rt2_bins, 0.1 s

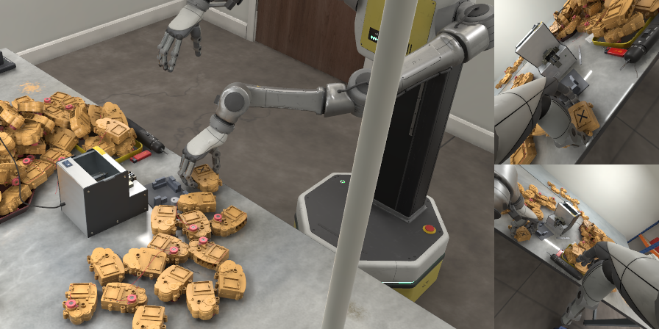R 622 -369 209, 0 0 -100, 100 0 0, 104, tips 9 -10 133, 25 112 135, 7 113 135, -11 113 131. L 792 -120 26, -10 7 -99, -94 31 12, 55, tips 12 -13 134, 25 -83 136, 7 -84 136, -11 -83 131. Camera 1832 888 1116, -63 -52 -59, -67 74 7

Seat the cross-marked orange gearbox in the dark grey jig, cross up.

0 128 128 128 128 128 128 0 128 128 128 128 128 128 128 128 128 128 128 128 128 128 128 128 128 128 120 128 128 128 128 128 128 128 128 128 128 127 128
